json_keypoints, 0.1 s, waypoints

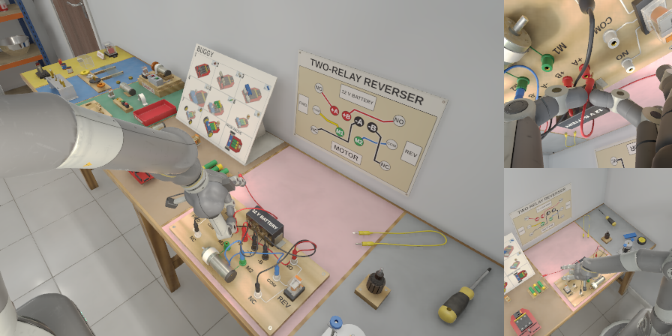R 544 36 917, 38 -12 -92, 67 72 18, 1, tips 0 -13 160, 30 95 176, 0 12 161, -30 105 172. Base. Camera 212 -388 1553, 52 54 -66, 70 -72 -3
{"arm": {"points": [498.2, 50.6, 1027.4, 536.6, 28.3, 915.5, 550.7, 43.5, 919.3], "thumb": [0.0, -12.8, 159.8], "index": [30.3, 95.5, 176.2], "middle": [0.0, 11.6, 160.5], "ring": [-30.3, 104.9, 171.9]}, "base": [0.0, 0.0, 0.000]}

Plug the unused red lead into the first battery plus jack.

{"arm": {"points": [499.6, 52.5, 1025.5, 537.3, 29.5, 913.4, 550.7, 44.0, 916.8], "thumb": [0.0, 12.6, 139.0], "index": [30.3, 94.8, 176.7], "middle": [0.0, -25.1, 129.9], "ring": [-30.3, 94.9, 175.9]}, "base": [0.1, 0.0, 0.000]}
